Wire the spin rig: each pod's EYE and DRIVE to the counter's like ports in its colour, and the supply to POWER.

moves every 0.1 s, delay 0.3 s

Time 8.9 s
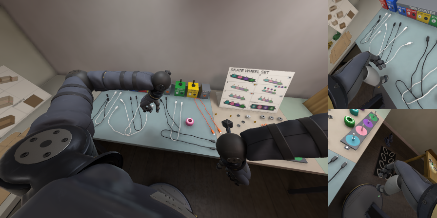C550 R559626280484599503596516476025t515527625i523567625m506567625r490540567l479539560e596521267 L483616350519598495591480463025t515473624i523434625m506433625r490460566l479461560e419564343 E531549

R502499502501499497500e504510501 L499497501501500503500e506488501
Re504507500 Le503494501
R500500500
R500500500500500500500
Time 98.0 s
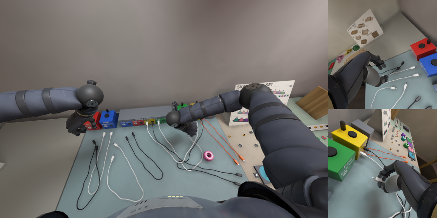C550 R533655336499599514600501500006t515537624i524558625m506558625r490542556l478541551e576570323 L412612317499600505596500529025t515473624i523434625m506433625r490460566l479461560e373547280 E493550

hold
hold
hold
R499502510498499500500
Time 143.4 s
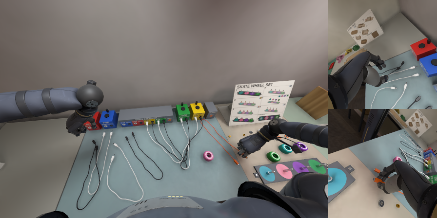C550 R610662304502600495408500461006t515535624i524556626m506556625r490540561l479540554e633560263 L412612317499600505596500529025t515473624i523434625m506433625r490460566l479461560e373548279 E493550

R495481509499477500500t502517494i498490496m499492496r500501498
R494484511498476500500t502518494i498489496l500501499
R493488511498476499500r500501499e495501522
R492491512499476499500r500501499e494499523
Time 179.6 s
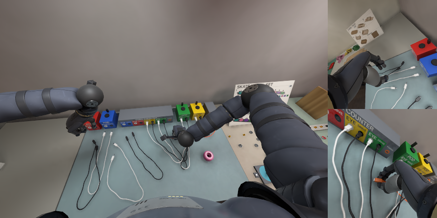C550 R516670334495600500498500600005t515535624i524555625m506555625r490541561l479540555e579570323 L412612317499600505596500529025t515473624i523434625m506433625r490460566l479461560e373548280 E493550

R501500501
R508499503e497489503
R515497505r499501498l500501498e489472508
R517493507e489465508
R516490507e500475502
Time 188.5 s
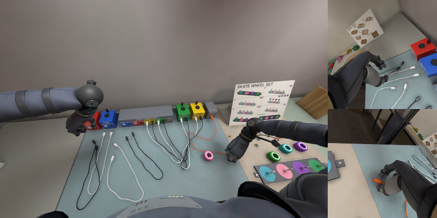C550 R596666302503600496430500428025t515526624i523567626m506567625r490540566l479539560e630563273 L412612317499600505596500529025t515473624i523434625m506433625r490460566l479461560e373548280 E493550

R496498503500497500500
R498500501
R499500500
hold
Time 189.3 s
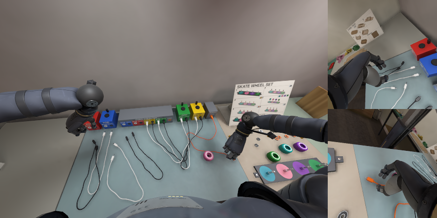C550 R592661304504600497440500420025t515526624i523567626m506566625r490540566l479539560e629562276 L412612317499600505596500529025t515473624i523434625m506433625r490460566l479461560e373548280 E493550

R506513497500502500500
R502513499
R500512500
R499508500e497502507
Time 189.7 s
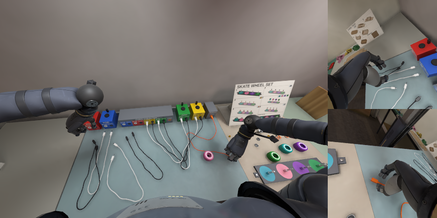C550 R595665303503600497436500423025t515526624i523567626m506566625r490540566l479539560e629563275 L412612317499600505596500529025t515473624i523434625m506433625r490460566l479461560e373548280 E493550

R500505500e498499505
hold
hold
hold
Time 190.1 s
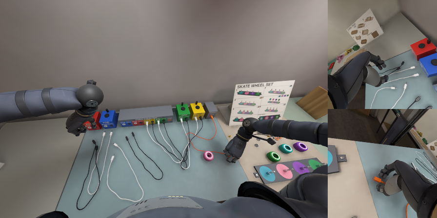C550 R595669302504600496436500423025t515526624i523567626m506566625r490540566l479539560e628564277 L412612317499600505596500529025t515473624i523434625m506433625r490460566l479461560e373548279 E493550

Rt500504500i500495500m500497501
R501501499t500505500i500494500m500496501
Rt500505500i500494500m500495500
R501501500t500505500i500493500m500495500
Rt500505500i500494500m500495500
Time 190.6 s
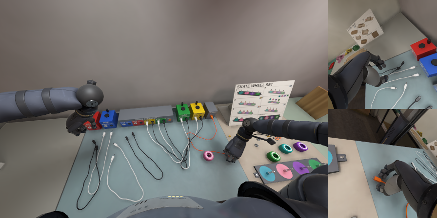C550 R595669303504600497436500423024t515527624i523566626m506566625r490540566l479539560e628564278 L412612317499600505596500529025t515473624i523434625m506433625r490460566l479461560e373548280 E493550

Rt500505500i500493499m500495500
Rt500503500i500496499m500495500
R500500500t500500499i500498499m500495500
R500496500t500503499i500497499m500499500
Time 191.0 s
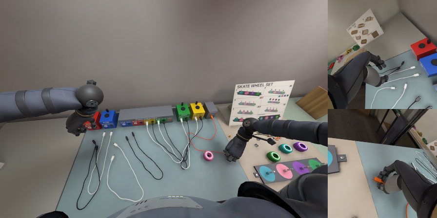C550 R595669302503600497436500423010t515533625i524558626m506559625r490540566l479539560e628564277 L412612317499600505596500529025t515473624i523434625m506433625r490460566l479461560e373548280 E493550

R500491501t501510497i499494498m500497498r500500499l500500499
R498484502t502517495i498492497m499495496r500500497l500500497
R497481502t502520493i497490496m499493496l501500497
R498487501r500500497
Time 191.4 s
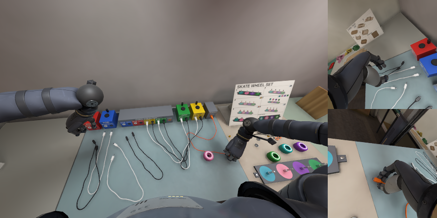C550 R595668302504600497436500423008t515533625i524556626m506556626r490540566l479539560e628564277 L412612317499600505596500529025t515473624i523434625m506433625r490460566l479461560e373548279 E493550

Rr500500497l501501498
R500499500l501500498
Rr500500497l500500498
R499499501500499500500r500500497l500500498
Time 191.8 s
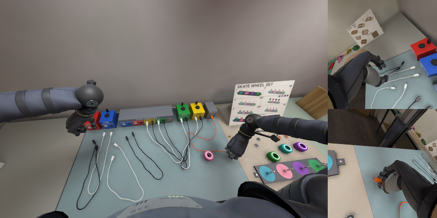C550 R595662303504600497436500423005t514535624i523556626m506555625r490540562l479539557e630562274 L412612317499600505596500529025t515473624i523434625m506433625r490460566l479461560e373548280 E493550

R495496504500495500500
R491491509501490501500r500501498l500501498
R486485514501484502500
R482481518500478501500
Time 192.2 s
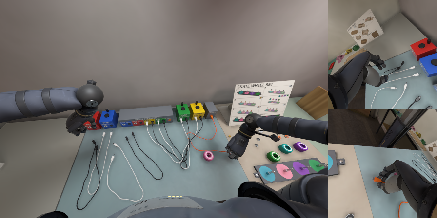C550 R594662303504600497437500422005t514535624i523556626m506555625r490540559l479540554e630562274 L412612317499600505596500529025t515473624i523434625m506433625r490460566l479461560e373548280 E493550

R480480520500476501500r499501499l500501498
R479481520501477502500
R476480520501478501500e485495527
R473480520500479501500r500501499e481494531
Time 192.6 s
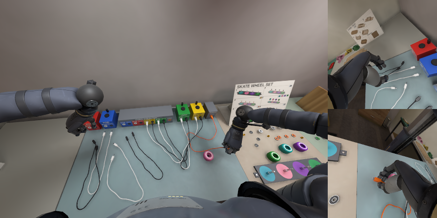C550 R587655310502600499461500408005t514535624i523556626m506555625r490541558l478541552e627562280 L412612317499600505596500529025t515473624i523434625m506433625r490460566l479461560e373548280 E493550

R470482520499480501500
R468484519500481500500
R465487517500481500500
R463490515500481500500
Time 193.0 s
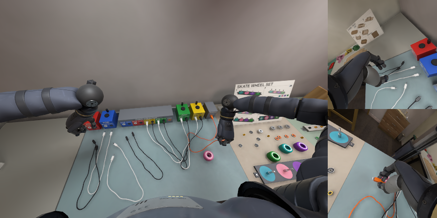C550 R576646319500600500493500400005t514535624i523556626m506555625r490542556l478542551e620560293 L412612317499600505596500529025t515473624i523434625m506433625r490460566l479461560e373547280 E493550

R461494512500480500500
R460498509500480500500
R461502508500480500500
R462505507500479500500e461500524
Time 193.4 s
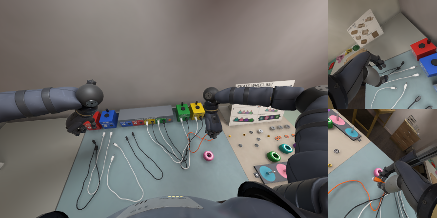C550 R561641326500600499523499403005t514535624i523556626m506555625r490542556l478542551e608559306 L412612317499600505596500529025t515473624i523434625m506433625r490460566l479461560e373547280 E493550

R464507506501478499500e458502522
R466508505501477498500
R467511504501477498500
R468513503501477498500
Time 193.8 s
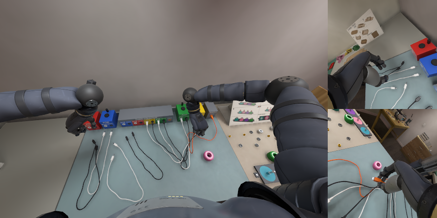C550 R543642330501600499553499415005t514535624i523556626m506555625r490542556l478542551e592560318 L412612317499600505596500529025t515473624i523434625m506433625r490460566l479461560e373547279 E493550

R470512503502476497500
R472513503504475496500
R473514501504475496500
R473514501504476497500
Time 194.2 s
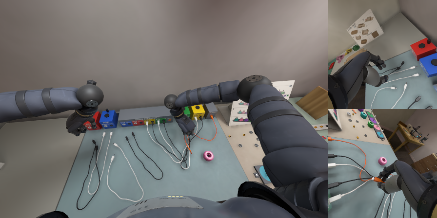C550 R529647332504600501579498439005t514535624i523556626m506555625r490542556l478542551e573563325 L412612317499600505596500529025t515473624i523434625m506433625r490460566l479461560e373548280 E493550

R476513501504478497500
R480511501504481498500
R486508501503486499500
R491505500502491499500
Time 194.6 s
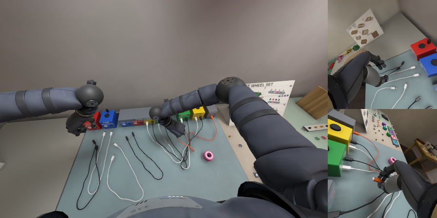C550 R517653333508599509596495472005t514535624i523556626m506555625r490542556l478542551e556566328 L412612317499600505596500529025t515473624i523434625m506433625r490460566l479461560e373548280 E493550

R496503499
R499501500501499500500
hold
hold
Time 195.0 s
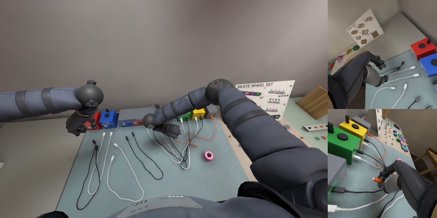C550 R511656333508599515599493490005t514535624i523556626m506555625r490542556l478542551e547568327 L412612317499600505596500529025t515473624i523434625m506433625r490460566l479461560e373548280 E493550

hold
R499502509498499500500
R498505519497499500500
R497506524496499500500
R497506526496499500500
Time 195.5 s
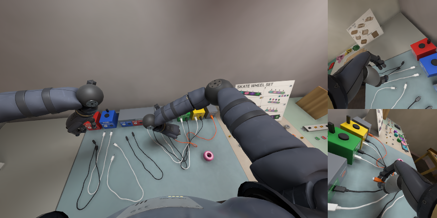C550 R511657333508599515599494491005t514535624i523556626m506555625r490542556l478542551e546568327 L412612317499600505596500529025t515473624i523434625m506433625r490460566l479461560e373548280 E493550

R496506527496499499500
R496506527496499499500
R497505523
R498502518499499500500
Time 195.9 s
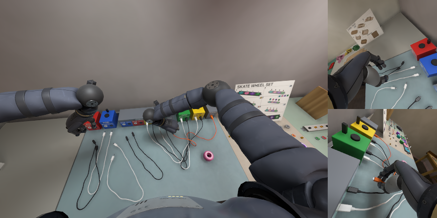C550 R510659343508599510599493493005t514535624i523556626m506555625r490542556l478542551e544570327 L412612317499600505596500529025t515473624i523434625m506433625r490460566l479461560e373548279 E493550

R499500512
R499500508
R499500506
R499500505
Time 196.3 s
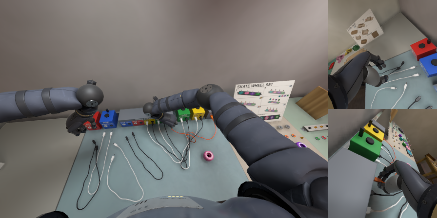C550 R509661353509599505599492494005t514535624i523556626m506556625r490542556l478542551e539572325 L412612317499600505596500529025t515473624i523434625m506433625r490460566l479461560e373548279 E493550

R500500505
R500500505
R500500505
hold
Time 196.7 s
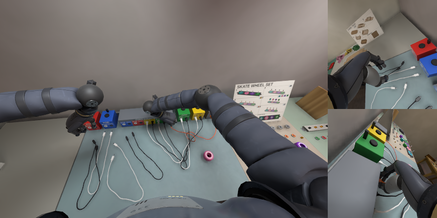C550 R508661356509600505599492494005t513535624i523556626m506556625r490542556l478542551e538573325 L412612317499600505596500529025t515473624i523434625m506433625r490460566l479461560e373548280 E493550

hold
hold
hold
R500499502
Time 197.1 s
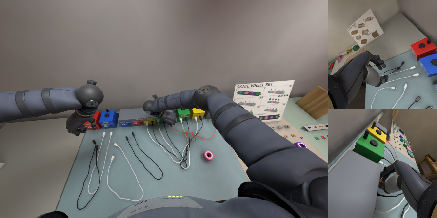C550 R508661356509600504599492495005t512536624i523556626m506556625r490542556l478542551e537573325 L412612317499600505596500529025t515473624i523434625m506433625r490460566l479461560e373548280 E493550

R500499500
R501500498
R501500497
R501501498
R501502499
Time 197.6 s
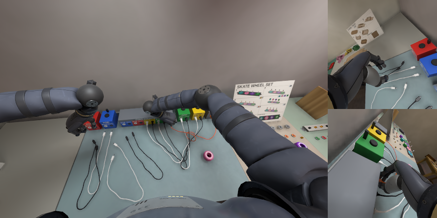C550 R508661356509599505599492495005t513535624i523556626m506556625r490542556l478542551e538573325 L412612317499600505596500529025t515473624i523434625m506433625r490460566l479461560e373548280 E493550

R501502500
R500501501
R500500503
R500500504
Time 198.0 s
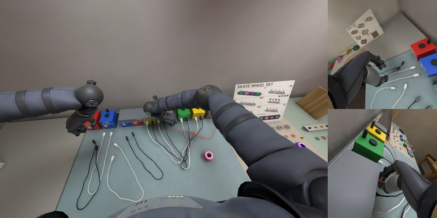C550 R509662355509599505599492494005t513535624i523556626m506556625r490542556l478542551e538573325 L412612317499600505596500529025t515473624i523434625m506433625r490460566l479461560e373548280 E493550

R499500505
R499500505
hold
hold
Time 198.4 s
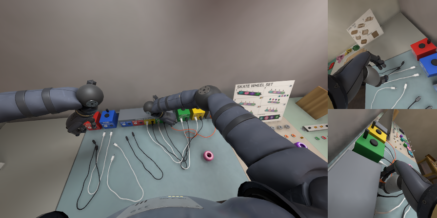C550 R509662356509599505599492494005t513536624i523556626m506556625r490542556l478542551e538573325 L412612317499600505596500529025t515473624i523434625m506433625r490460566l479461560e373548280 E493550

R500499502
R501499500
R501500498
R500500497
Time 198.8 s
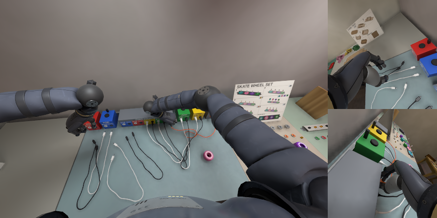C550 R509662356509599505599492494005t512536624i523556626m506556625r490542556l478542551e537574325 L412612317499600505596500529025t515473624i523434625m506433625r490460566l479461560e373548280 E493550

R500499497
hold
hold
R500500501
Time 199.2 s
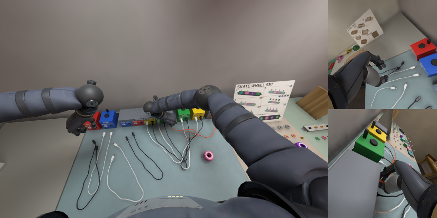C550 R509662355509599505599492494005t513536624i523556626m506556625r490542556l478542551e538573325 L412612317499600505596500529025t515473624i523434625m506433625r490460566l479461560e373548279 E493550

R499500503
R499500504
R499500505
R500500505
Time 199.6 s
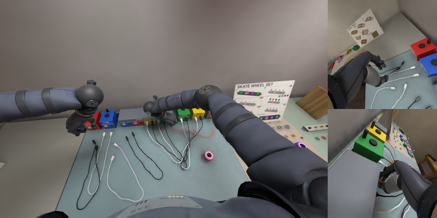C550 R509662355509599505599492494005t513536624i523556626m506556625r490542556l478542551e538573325 L412612317499600505596500529025t515473624i523434625m506433625r490460566l479461560e373548280 E493550

R500500505
hold
hold
hold
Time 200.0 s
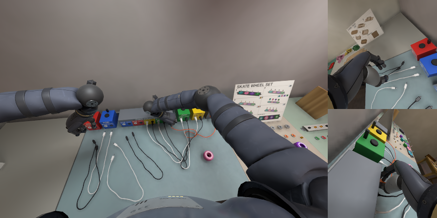C550 R509662356509600505599492494005t512536624i523556626m506556625r490542556l478542551e537574325 L412612317499600505596500529025t515473624i523434625m506433625r490460566l479461560e373548280 E493550

R500499502
R500499499
R500499498
R501500497
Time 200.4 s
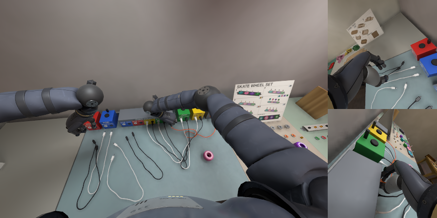C550 R509662356509600505599491494005t512536624i523556626m506556625r490542556l478542551e537574325 L412612317499600505596500529025t515473624i523434625m506433625r490460566l479461560e373548280 E493550

R501499497
hold
R500499500
R500500501
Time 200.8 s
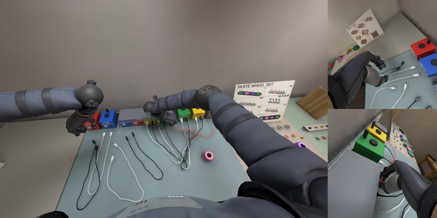C550 R509662355509599505599492494005t513536624i523556626m506556625r490542556l478542551e538573325 L412612317499600505596500529025t515473624i523434625m506433625r490460566l479461560e373548279 E493550

R500501503
R500500504
R499499505
R499499505
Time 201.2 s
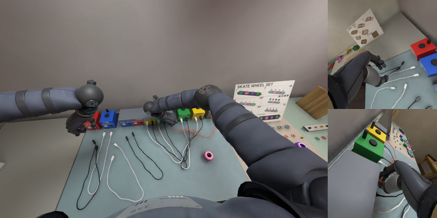C550 R509662355509599505599492494005t513536624i523556626m506556625r490542556l478542551e538573325 L412612317499600505596500529025t515473624i523434625m506433625r490460566l479461560e373548280 E493550

hold
R500500504
hold
hold
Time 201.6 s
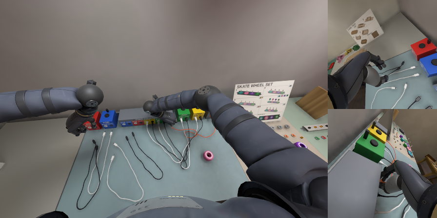C550 R509662356509600505599492494005t512536624i523556626m506556625r490542556l478542551e538573325 L412612317499600505596500529025t515473624i523434625m506433625r490460566l479461560e373548280 E493550

R500499502
R500499499
R501500498
R501500497
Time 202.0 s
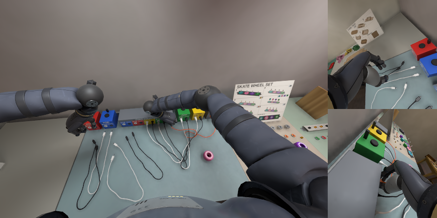C550 R509662356509600505599492495005t512536624i523556626m506556625r490542556l478542551e538573325 L412612317499600505596500529025t515473624i523434625m506433625r490460566l479461560e373548280 E493550

R500500497
hold
hold
R500500501
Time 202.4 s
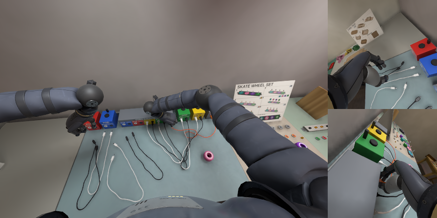C550 R509662355509599505599492494005t513536624i523556626m506556625r490542556l478542551e539573325 L412612317499600505596500529025t515473624i523434625m506433625r490460566l479461560e373548279 E493550

R500500503
R499500504
R499500505
R499500505
